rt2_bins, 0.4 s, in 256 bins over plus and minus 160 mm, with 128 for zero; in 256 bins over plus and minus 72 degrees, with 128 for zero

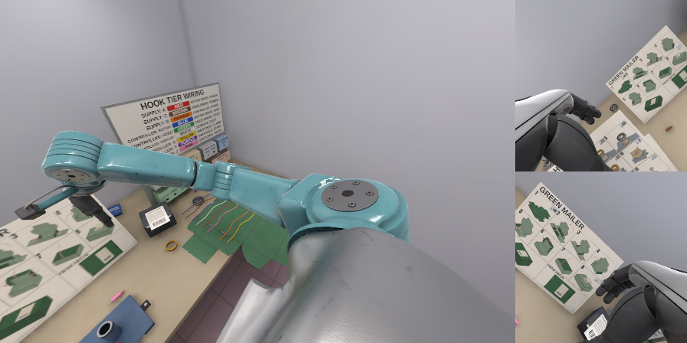R 567 -127 345, 0 0 -100, 100 0 0, 66, tips 15 6 124, 24 88 125, 6 87 125. L 456 265 483, 0 0 -100, -100 0 0, 96, tips 15 12 123, 21 -106 124, 4 -106 125. Base. Head -61 36. Camera 78 -76 691, 40 -70 -59, -87 -49 0

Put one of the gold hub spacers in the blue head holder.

0 136 96 57 128 128 128 100 128 134 128 128 126 128 128 124 128 128 128 128 128 128 128 0 128 128 128 128 128 128 128 128 128 128 128 128 128 128
